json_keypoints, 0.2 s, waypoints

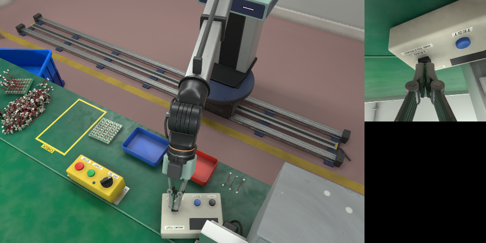R 1116 306 74, 53 17 -83, -18 98 8, 1. Camera 1376 473 786, -55 -31 -78, -49 87 0
{"arm": {"points": [1051.3, 286.3, 173.8, 1117.4, 296.4, 73.6, 1113.6, 316.5, 75.2]}}

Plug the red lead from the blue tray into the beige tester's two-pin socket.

{"arm": {"points": [1052.8, 286.9, 173.8, 1119.6, 284.6, 71.6, 1111.4, 328.3, 75.1]}}
